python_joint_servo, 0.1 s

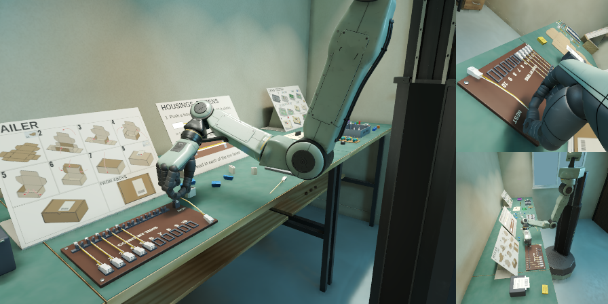R joints 37 10 100 47 -104 -75, 511 -137 818, 8 11 -99, 61 78 14, 0, tips 22 50 128, 25 64 131, 8 54 77, -13 52 68. Torso joints 624. Base. Camera 427 632 1157, -7 -96 -26, -100 8 -2
arm.servo_j([0.653, 0.182, 1.747, 0.812, -1.815, -1.303])
arm.gripper.move(0.000)
arm.move_thumb(0.022, 0.050, 0.128)
arm.move_index(0.025, 0.064, 0.131)
arm.move_middle(0.008, 0.054, 0.077)
arm.move_ring(-0.013, 0.052, 0.068)
torso.move(0.624)
base.move(0.000, 0.000, 0.000)

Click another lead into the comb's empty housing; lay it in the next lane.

arm.servo_j([0.655, 0.178, 1.709, 0.830, -1.826, -1.361])
arm.move_thumb(0.023, 0.060, 0.122)
arm.move_index(0.027, 0.053, 0.124)
